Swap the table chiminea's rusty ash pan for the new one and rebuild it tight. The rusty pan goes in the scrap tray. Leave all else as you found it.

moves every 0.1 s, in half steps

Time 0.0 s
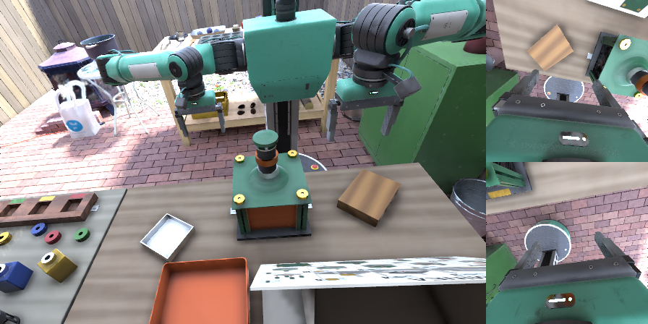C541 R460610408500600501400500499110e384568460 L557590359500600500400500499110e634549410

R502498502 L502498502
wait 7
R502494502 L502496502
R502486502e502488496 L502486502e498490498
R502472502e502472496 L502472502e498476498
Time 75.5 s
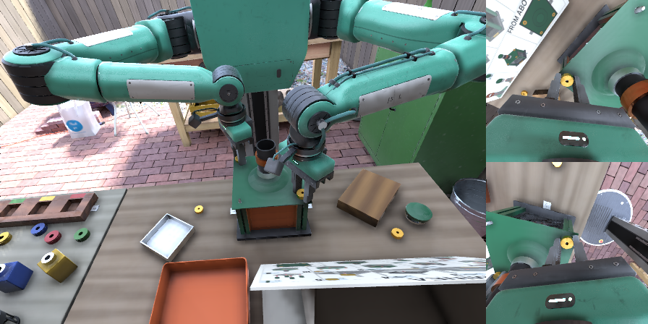C541 R488614375500600500449500586024e397539370 L523613338500600500439500579025e612552367

R500498504500392500500 L500498502500392500500
R500498504500392500500 L500498500500392500500
R500498504500392500500e500496500 L500498500500392500500e498504500
R500498504500392500500 L500498500500392500500
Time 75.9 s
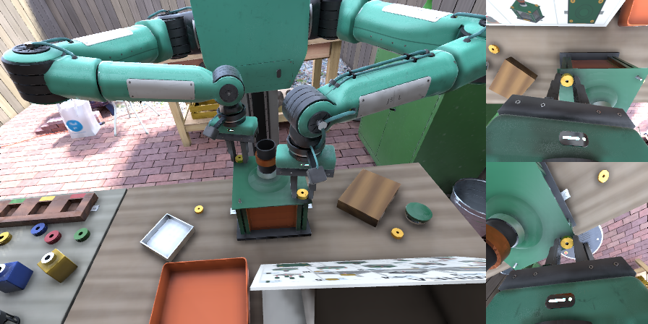C541 R488614375500600500402500522024e397538370 L523613338500600500400500509025e612553367

R500498504500390500500 L500498500500390500500
R500498504500392500500e500496500 L500498500500392498500e496504498
R500498504500392500500 L500498500500392498500
R500498504500392500500 L500498500500392498500
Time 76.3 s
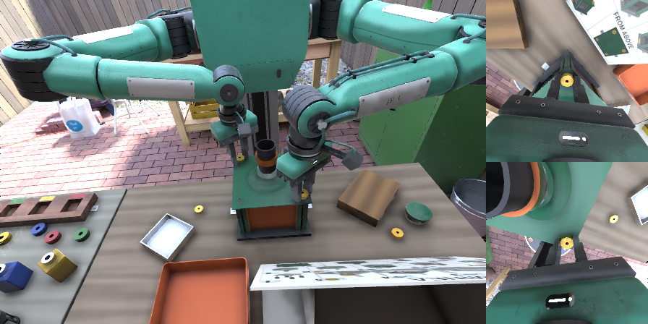C541 R488614375500600500418500443024e398537370 L523613338499600500426499433025e612554367

R500498504500392500500e500496500 L500498500500392498500e498502500
R500498504500390500500 L502498502500392498500
R500498504500400500500 L502498502500400498500
R500498504500438500500 L502498502500438498500
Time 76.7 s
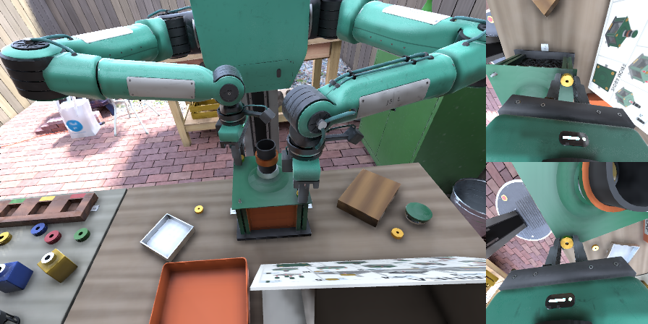C541 R488614375500600500484500401024e398537370 L523613338499600500496500400025e612555367

L502498502500478498500
R500498504500496500500
hold
hold
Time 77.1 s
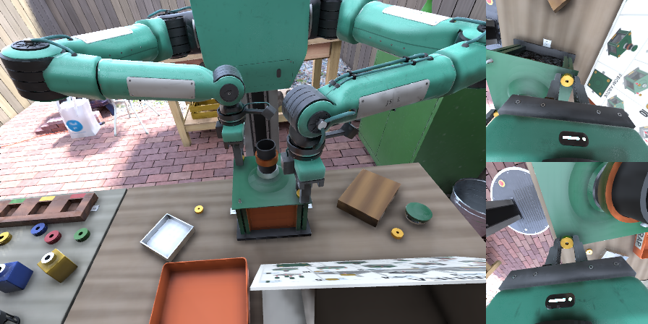C541 R488614375500600500494500400024e398537370 L523613338500600500506500400025e612556367

R500498504500516500510 L502498502500516498510
R500498504500538500509 L502498502500536498508
R500498502500568500500e498498502 L500498502500568500500e494492500
R500498502500594500500 L500498502502594500500
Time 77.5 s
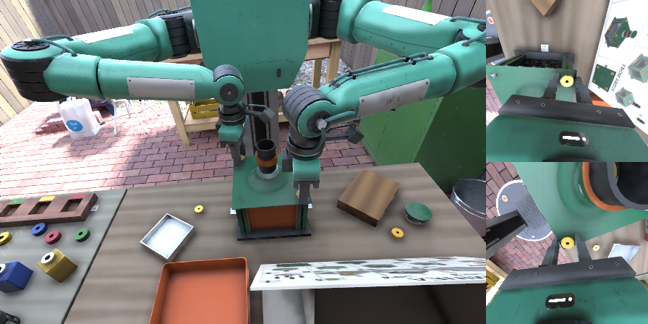C541 R488614376500600500466500406033e398537370 L523613338500600499478499402033e612555367

R500498502500606500500 L500498502500606500500
R500498502500608500500e498504500 L498498502500608500500e498494498
R500498502500608500500 L500498502500608500500
R500498502500608500500 L500498502500608500500
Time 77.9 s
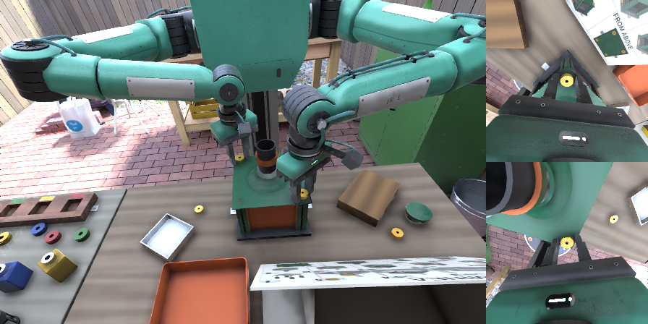C541 R488614376500600500413500451033e398537370 L523613338500600500420500440033e612554367

R500500502500608500500e498504500 L500500502500608500500e500496498
R500500502500610500500 L500498502500610500500
R500498502498608500500 L500498502500608500500
R500498502498608500500e498502500 L500498502502608500500e498496498
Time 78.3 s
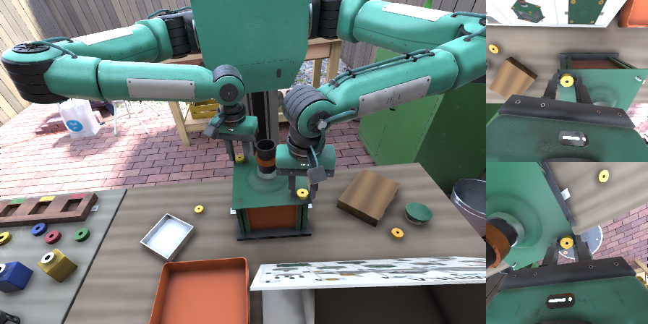C541 R487614375500600500408500540033e397538370 L523613338500600500404500529033e612553367

R500498502500608498500 L500498502502608500500
R500498502500606498500 L500498502500606500500
R500498502500608500500e500504500 L500498502500608500500e498496500
R502498502500608500500 L500498502500608500500
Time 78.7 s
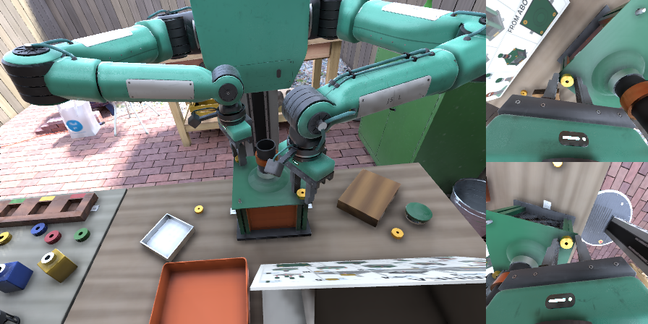C541 R487614375500600500467500594033e397539370 L523613338500600500455500590033e612552367

R502498502500608500500 L500498502500608502500
R500500502500608500500e500502500 L500498502500608502500e498496500
R500500502500610500500 L500498502500610500500
R500498502500608500500 L500498502500608500500
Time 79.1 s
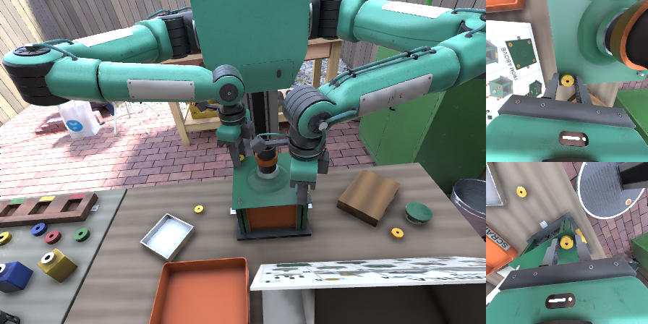C541 R488614376500600500547500588033e397539370 L523613338500600500536500593033e611551367

R500498502500608500500 L500498504500608500500
R500498502500608500500e498502500 L500498502500608500500e498494498
R500498502500608500500 L500498502500608500500
R500498502500608500500 L500498502500608502500
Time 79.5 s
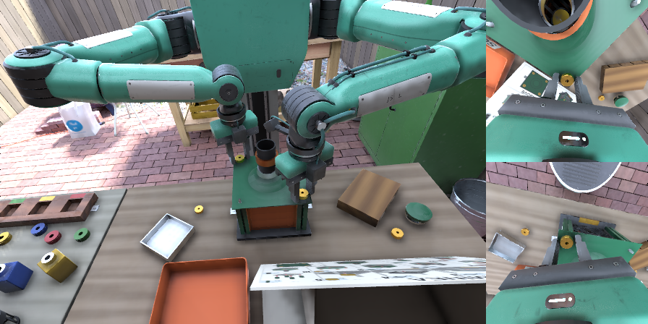C541 R488614375500600500597500526033e397540370 L523613338501600500593499537033e611550367

R498500502500608500500 L500498502500608502500e500498500
R500500502500608500500 L500498502500608500500
R500498502500608500500e500500500 L500498502500608500500
R500498502500608500500 L500498502500608500500
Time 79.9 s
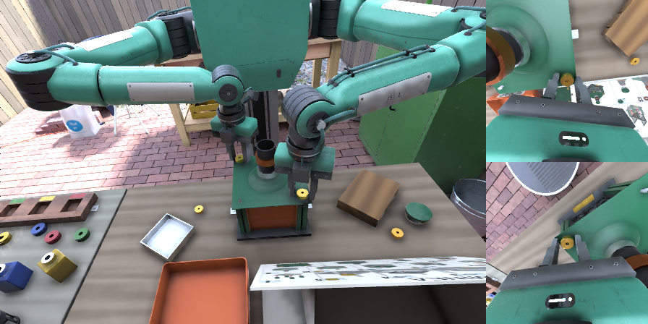C541 R487614375500600500584500446033e396542370 L523613338500600500590500457033e611550367

R502498502500608500500 L502498502500608500500
R500498502500600500500 L500498502500600500500e496496498
R500498502500562500500 L500498502500562502500
R500500504500522500500
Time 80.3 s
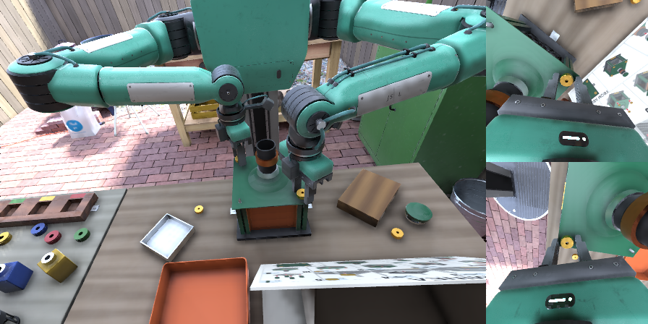C541 R488614375500600500532500405033e396543370 L523613338500600500544500410033e611549367

L500498502500502500500
R500498502 L500500502
R500498502500496500467 L500500502500498500467
R500498502500484500500e500492500 L500498502500484500500
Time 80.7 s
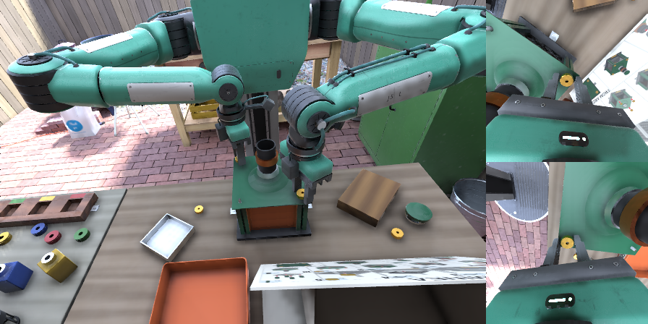C541 R488614375500600500532500405025e396543370 L523613338500600500543500410031e611549367

R500500504500466502500 L500498502500466500500
R500500504500434502500 L502498502500434500500
R500500504500406500500 L502498502500406500500e500502500
R500498504500392500500 L500498502500394498500
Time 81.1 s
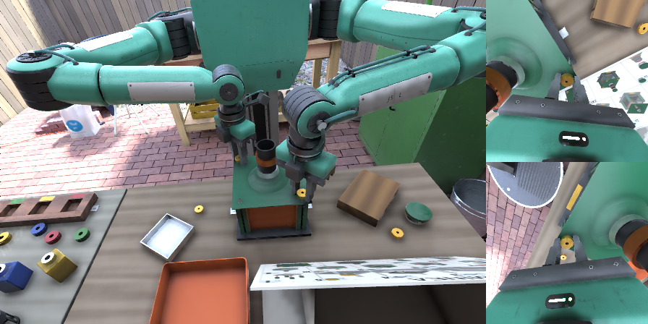C541 R488614375500600500571500429024e397542370 L523613338500600500579500439024e612550367

R500498504500390500500 L500498502500392498500
R500498504500390500500e500494500 L500498502498392498500e498502498
R500498504500390500500 L500496502498392498500
R500498504500390500500 L500496502500392498500
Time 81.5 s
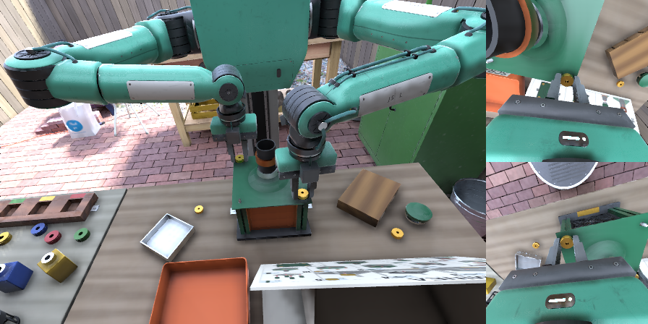C541 R488614375500600500600500504024e397541370 L523613338500600500599500517024e612551367

R500498504500390500500e502496500 L500496502500392498500e496500498
R500498504500390500500 L500496502500392498500
R500498504500392500500 L500496502500392498500
R500498504500392500500e502496500 L500496502500392498500e494502498
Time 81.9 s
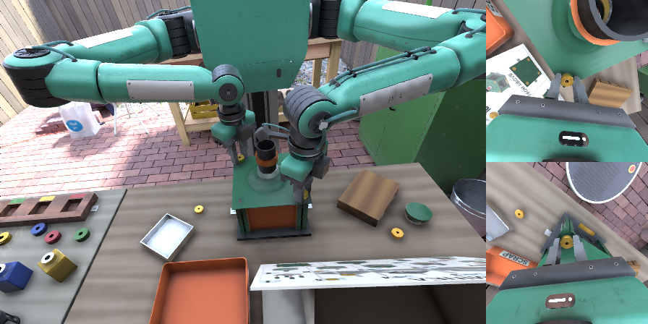C541 R488614375500600500565500576024e397540370 L523613338499600500555500583024e612551367

R500498504500390500500 L500496502500390498500
R500498504498390500500 L500496502500392498500
R500498504498392500500e502496500 L500496502500392498500e496502498
R500498504500392500500 L500496502500390500500
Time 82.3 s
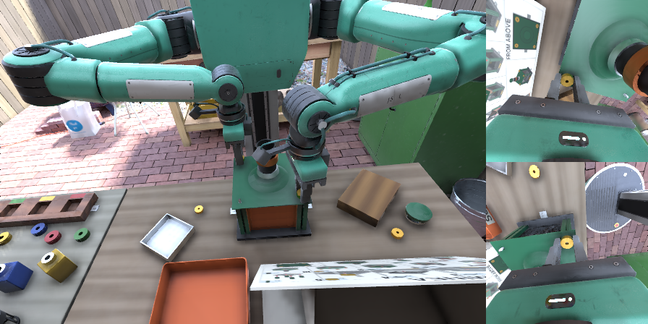C541 R488614375500600500488500599024e397539370 L523613338500600500476500597024e612552367

R500498504500390500500 L500496502500392500500e500502500
R500498504498392500500 L500496502500392500500
R500498504498392500500 L500496502500392500500
R500498504498392500500e502494500 L500496502500392500500e498502498
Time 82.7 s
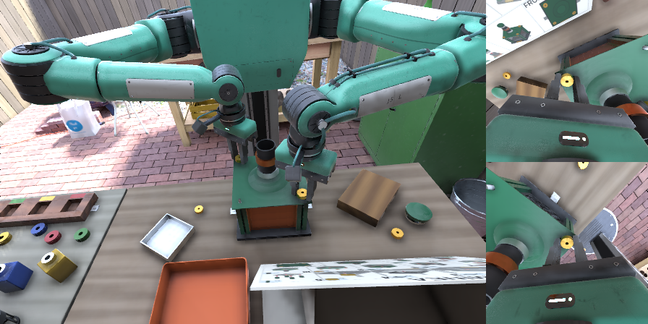C541 R488614375500600500419500558024e397539370 L523613338500600500412500548024e612553367

R500498504500392500500 L500496502500392500500
R500498504500390500500 L500496500500392500500
R500498504500390500500e500498500 L500496500500392498500e496502498
R500498504500392500500 L500496500500392498500
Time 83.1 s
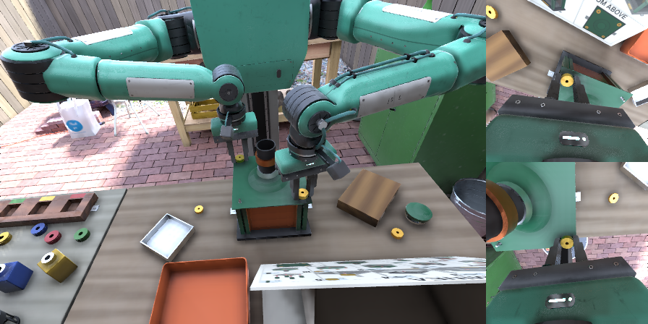C541 R488614375500600500401500490024e397537370 L523613338499600500402499479024e612553367

R500498504500392500500 L500496500500392498500
R500498504500390500500e500496500 L500496502500392498500e494502498
R500498504500392500500 L500496502498392498500
R500498504500392500500 L500496502500390498500
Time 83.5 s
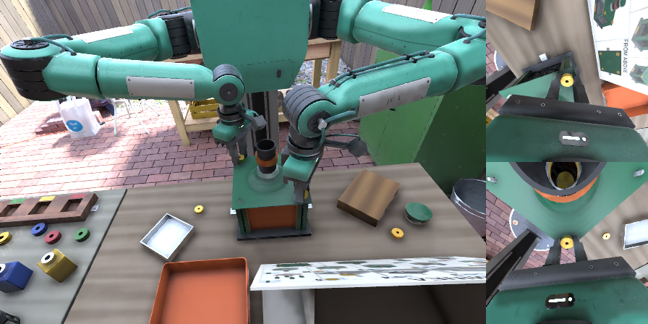C541 R488614375500600500448500415024e398537370 L523613338500600500458500409024e612554367

R500498504500398500500e500498500 L500496502500398498500e498506500
R500498504500436500500 L500496502500438500500
L500496502500480500500
hold
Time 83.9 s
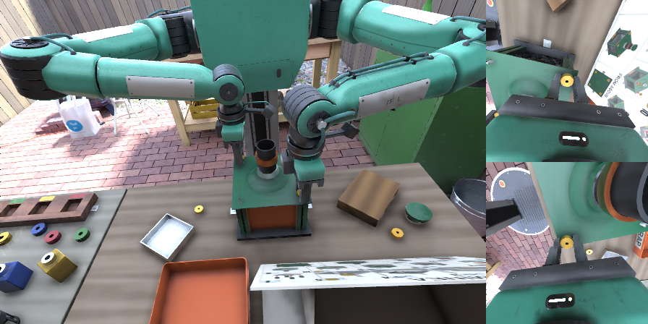C541 R488614375500600500494500400024e398536370 L523613338500600500505500400024e612555367

R500498504500500500500
hold
R500498504500504500510 L500496502500502500510
R500498504500516500508 L500496502500514500508
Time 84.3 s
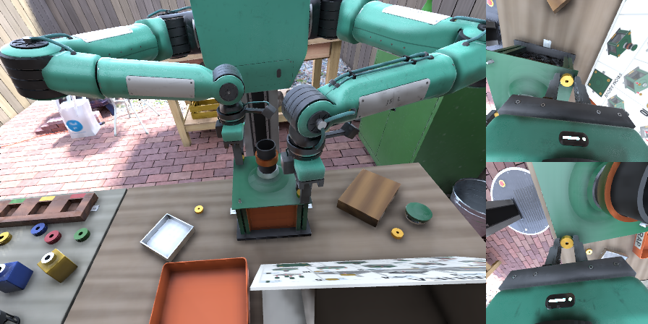C541 R488614375500600500494500400026e398536370 L523613338500600500505500400034e612555367

R500498504500534500500 L502498502500534500500
R500498502500566500500 L500500502500566500500e496494498
R500498500500596500500 L500500502500594500500
R500498500500608500500 L500498502500606500500
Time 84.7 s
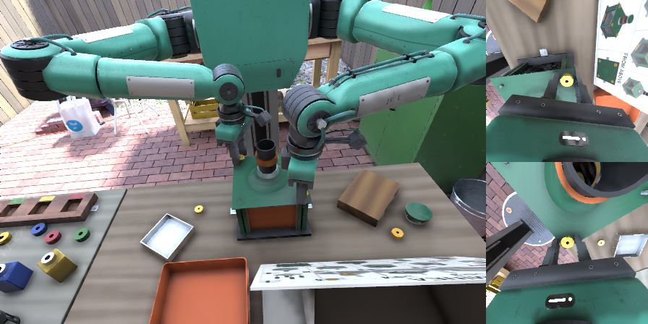C541 R488614376500600500449500414032e398537370 L523613338500600500459500409032e612554367

R500500502500608500500e500502500 L500498502500608500500
R500500502500608500500 L500498502500608500500e496494498
R500498502500608500500 L500498502500608500500
R500498502500608500500 L500498504500608500500
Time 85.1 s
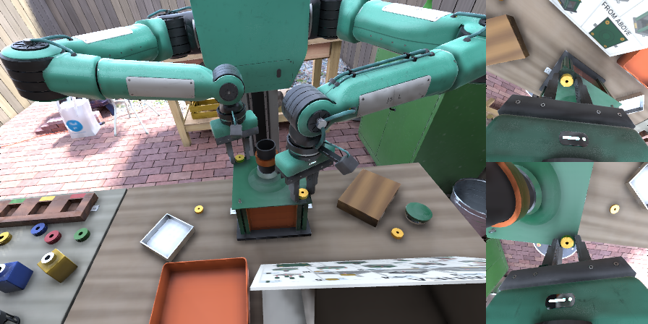C541 R488614375500600500402500479032e397537370 L523613338500600499405500468032e612553367

R500498502500608500500e498504500 L500498504502608500500e498496498
R500498502500608500500 L500498502502608500500
R500498502500608500500 L500498502500608500500
R500500502500608500500e498504500 L500498502500608502500e496496498
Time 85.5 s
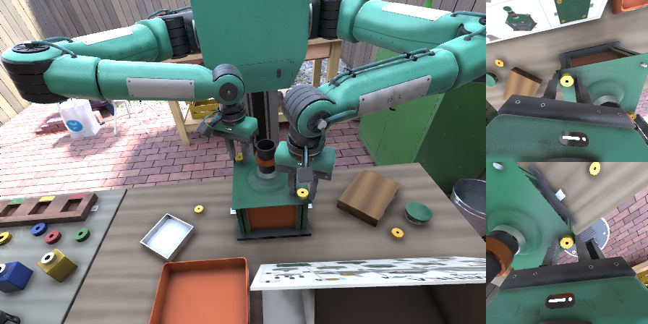C541 R488614375500600500418499557032e397538370 L523613338500600500412500548032e612553367

R500500502498608500500 L500498502500608500500
R500498502498608500500 L500498502500608500500
R500498504500608498500e500504500 L500498502500608500500e500498496
R500498502500608498500 L500498502500608500500
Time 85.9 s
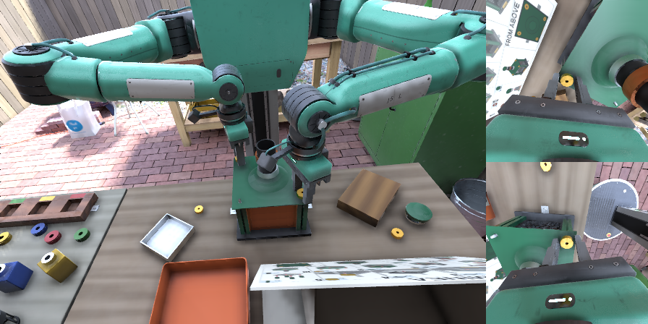C541 R488614375500600500486500599032e397539370 L523613338500600500475500597032e612552367

R500498502500608500500 L500498502500608500500
R500498502500608500500e502504500 L500500502500608500500e500496500
R500498502500608500500 L500498502500608502500
R500498502500608500500 L500496502500608500500
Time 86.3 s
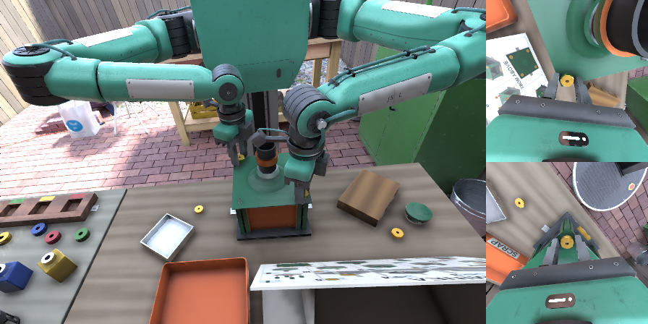C541 R488614375500600500564500577032e397540370 L523613338500600500554500584032e612551367

R500498502500608500500e500504500 L500498502500606500500e496498498
R500500502500608500500 L500500502500608500500
R500500502500606500500 L502498502500608500500
R500498502500608500500e500504500 L500498502500608500500e500496500
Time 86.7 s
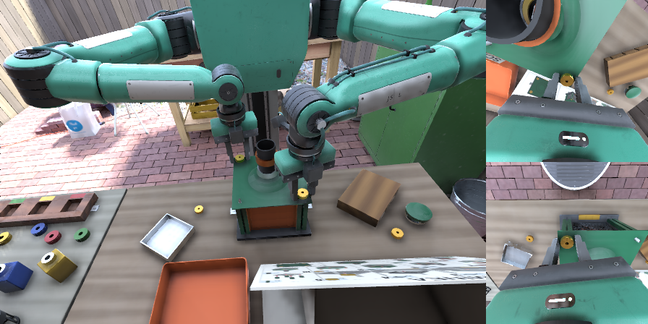C541 R488614375500600500600500507032e397541370 L523613338500600500598500518032e611551367

R500498502500610500500 L500498502500608500500
R500498504500608500500 L500498502500606500500
R500500504500608500500e500504500 L500498502502608500500e498500500
R502498502500608500500 L500498502502608500500
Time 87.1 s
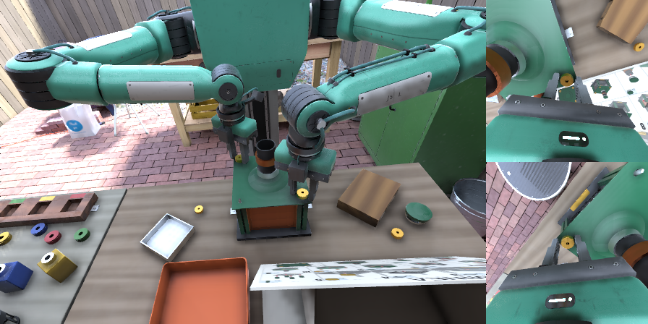C541 R487614376500600500572500431032e396541370 L523613338501600500580500440032e611550367

R502498502500602500500 L500498502500602502500
R500498502500562500500 L500498502500562502500
R500498502500520500500 L500498502500520500500
hold
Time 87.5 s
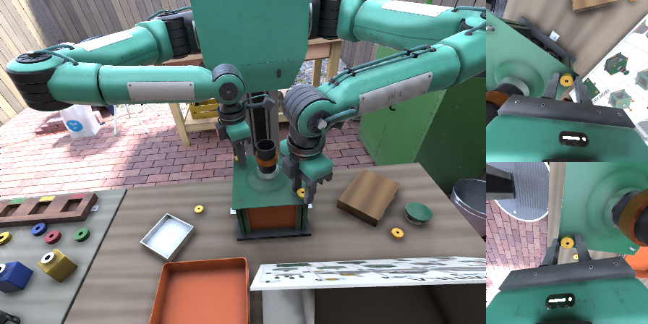C541 R488614376500600500532500405032e396542370 L523613338500600500543500410032e611550367

L500498502500500500500
hold
R500500502500498500468 L500498502500498500467e496494498
R498500500500484500500e502494500 L500498502500484500500
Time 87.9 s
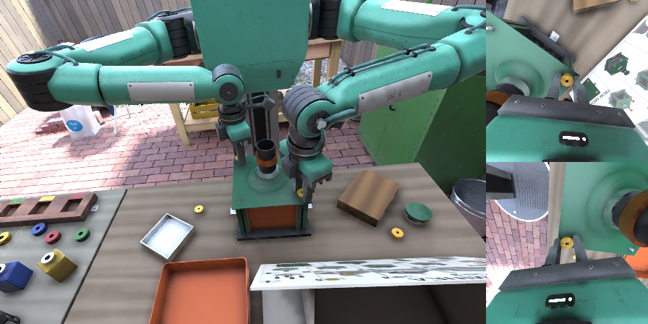C541 R488614375500600500534500406025e396543370 L523613338500600500545500411024e611549367

R498498502500466500500 L500498502498464500500
R498498502500434500500 L500498502498434500500
R498498502500406500500 L500498502500406500500
R498498502500394500500 L500498502500394498500
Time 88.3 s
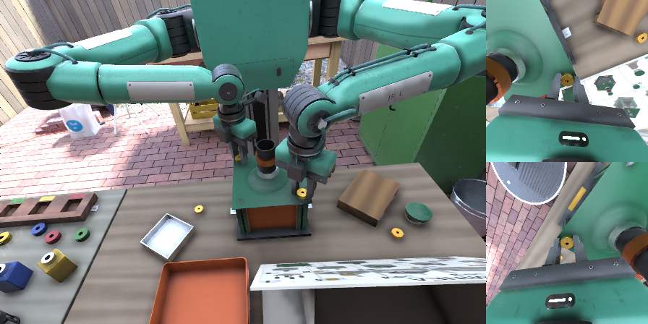C541 R488614375500600500578500437025e396541370 L523613338500600500585500448024e611549367

R498498502500392500500e500494502 L500498502500392498500
R498498502498390500500 L500498502500392498500e496500498
R498498500498390500500 L500498502500394498500
R498498500498390500500 L500498502500392498500
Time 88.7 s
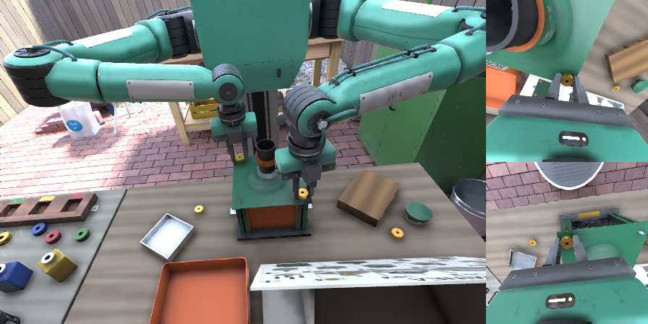C541 R488614375500600500600500505025e397540370 L523613338500600500599500517024e612550367

R498498500498392500500 L500498502500392498500e496500498
R498498500498392500500 L500498502500392498500
R500498500498392500500e500494500 L500498502500392498500
R500498502498390500500 L500498502500392498500
